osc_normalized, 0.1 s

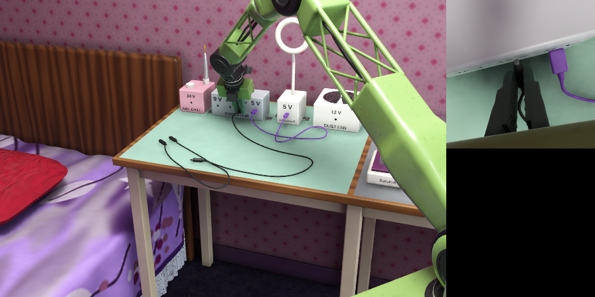R 1080 -34 34, 28 -30 -91, -73 -68 0, 10. Camera -455 729 737, 82 -37 -44, -43 -90 -3

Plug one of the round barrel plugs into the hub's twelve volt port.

[0.016, -0.013, -0.006, 0.000, 0.000, 0.000, 1.00]
